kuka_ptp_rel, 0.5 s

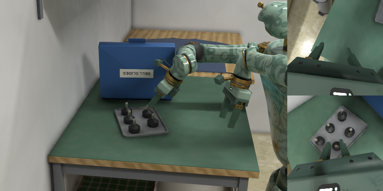R joints 110 13 -82 92 108 -137 -27, 641 -73 98, 49 -29 -82, -51 -86 0, 28. L joints 152 46 -107 139 133 -95 120, 426 170 133, 25 2 -97, 7 -100 0, 70. Torso joints 131. Base. Camera 853 1474 747, -10 -92 -37, -99 11 2

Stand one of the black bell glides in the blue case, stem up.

R: PTP_REL {A1 -5.45, A2 -0.16, A3 -1.08, A4 0.29, A5 -7.44, A6 3.41, A7 -1.23}
L: PTP_REL {A1 0.08, A2 -0.02, A3 0.03, A4 0.05, A5 0.07, A6 -0.01, A7 0.06}
